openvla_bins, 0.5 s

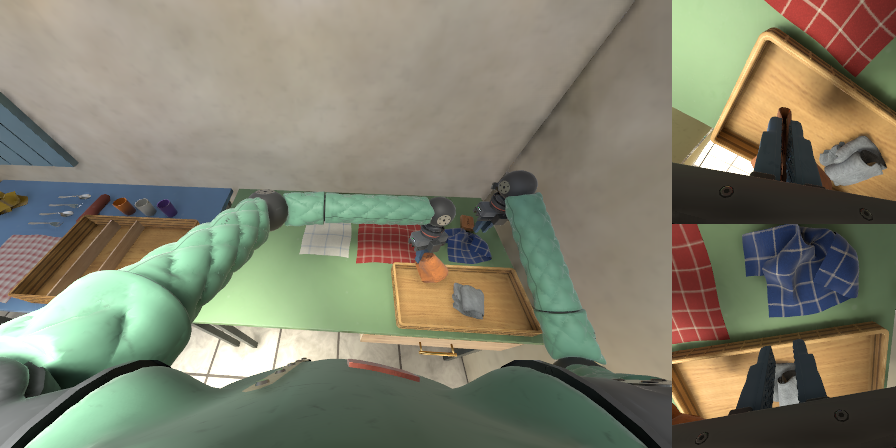R 524 17 812, 0 61 79, 100 -1 0, 19. L 300 123 799, -3 77 64, 96 -16 23, 7. Base. Head 0 52. Camera 1668, 0 -61 -79

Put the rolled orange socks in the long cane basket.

128 128 128 128 128 128 44 165 168 138 116 134 148 15 128 128 128 128 128
